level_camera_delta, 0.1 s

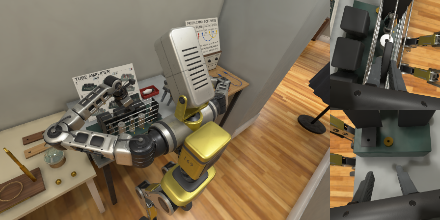R 92 756 888, -35 84 -42, -76 0 64, 45. L -108 631 668, 33 91 26, 62 0 -79, 16. Base. Camera 885, 8 68 73, 99 -12 0

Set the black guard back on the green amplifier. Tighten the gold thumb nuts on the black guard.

R500500500 L499500501500500500485 B500500500
